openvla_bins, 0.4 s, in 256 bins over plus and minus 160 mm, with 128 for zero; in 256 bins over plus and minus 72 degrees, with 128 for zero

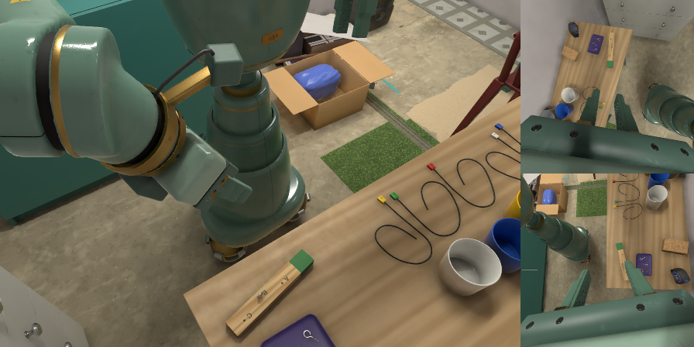R -45 1 416, 35 24 90, 70 57 -42, 58. L 122 -198 504, -9 88 47, -56 -44 71, 26. Camera 699, 0 -60 -80

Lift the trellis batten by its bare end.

129 148 154 128 128 128 133 128 148 154 128 128 128 60
